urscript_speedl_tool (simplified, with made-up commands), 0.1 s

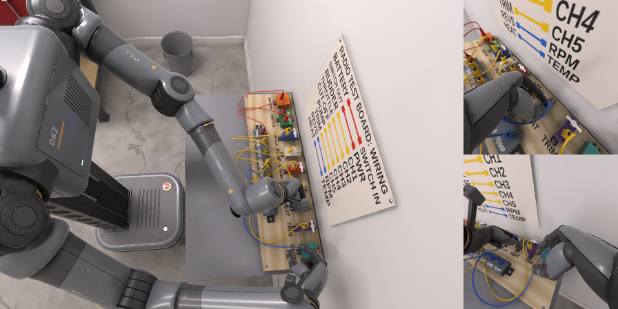R 213 731 22, -23 77 59, 97 12 23, 10, tips 17 28 124, 25 65 125, 6 44 75, -13 40 67. L 253 791 168, 47 78 -40, -32 -27 -91, 0, tips 15 -37 123, 24 -58 125, 6 -45 63, -14 -43 56. Base. Camera 850, 5 92 38, 100 -5 0

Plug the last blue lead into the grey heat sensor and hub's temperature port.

right: speedl(in_tool([0.000, 0.000, 0.000, 0.00, 0.00, 0.00]), a=5)
right: rq_move(230)
right: set_thumb([0.000, 0.000, 0.000])
right: set_index([0.000, 0.000, 0.000])
right: set_middle([0.000, 0.000, 0.000])
right: set_ring([0.000, 0.000, 0.000])
left: speedl(in_tool([-0.008, -0.011, 0.019, -0.03, -0.04, -0.03]), a=5)
left: rq_move(255)
left: set_thumb([0.001, -0.025, -0.010])
left: set_index([-0.005, 0.026, -0.011])
left: set_middle([0.000, 0.000, 0.000])
left: set_ring([0.000, 0.000, 0.000])
set_base([0.000, 0.000, 0.00])
